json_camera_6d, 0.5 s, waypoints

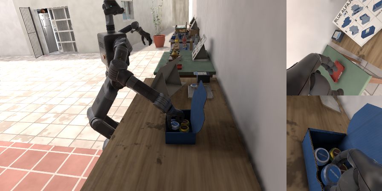R 181 170 1070, 8 90 43, 78 -32 54, 50, tips 15 16 124, 24 81 125, 6 81 125, -10 42 56, -22 42 51. L 41 -531 1903, 22 77 60, -85 -15 51, 44, tips 15 -17 124, 23 -76 125, 6 -76 125, -10 -40 67, -21 -39 59. Base. Camera 664, -8 -90 -42
{"right": {"position": [0.181, 0.170, 1.070], "rotation": [-0.621, -0.289, 0.728, 0.779, -0.323, 0.536], "gripper": 0.050, "thumb": [0.015, 0.016, 0.124], "index": [0.024, 0.081, 0.125], "middle": [0.006, 0.081, 0.125], "ring": [-0.010, 0.042, 0.056], "little": [-0.022, 0.042, 0.051]}, "left": {"position": [0.041, -0.531, 1.903], "rotation": [-0.485, 0.621, -0.616, -0.846, -0.154, 0.511], "gripper": 0.044, "thumb": [0.015, -0.017, 0.124], "index": [0.023, -0.076, 0.125], "middle": [0.006, -0.076, 0.125], "ring": [-0.010, -0.040, 0.067], "little": [-0.021, -0.039, 0.059]}, "base": [0.000, 0.000, 0.000]}

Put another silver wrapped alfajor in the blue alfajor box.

{"right": {"position": [0.183, 0.192, 1.080], "rotation": [-0.621, -0.285, 0.730, 0.779, -0.321, 0.538], "gripper": 0.035, "thumb": [0.016, 0.023, 0.124], "index": [0.024, 0.077, 0.125], "middle": [0.006, 0.076, 0.125], "ring": [-0.010, 0.043, 0.056], "little": [-0.022, 0.042, 0.051]}, "left": {"position": [0.042, -0.531, 1.903], "rotation": [-0.485, 0.619, -0.617, -0.846, -0.153, 0.511], "gripper": 0.043, "thumb": [0.015, -0.018, 0.124], "index": [0.023, -0.076, 0.125], "middle": [0.006, -0.076, 0.125], "ring": [-0.010, -0.040, 0.067], "little": [-0.021, -0.039, 0.059]}, "base": [-0.001, 0.000, 0.000]}
